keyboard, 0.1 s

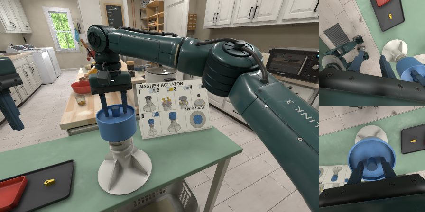R -142 217 379, -1 100 0, -92 -1 -40, 46. L -284 151 187, 0 100 -1, 26 1 97, 44. Base. Camera 500, 0 47 88, 100 0 0

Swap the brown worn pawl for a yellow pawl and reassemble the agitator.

R> x40
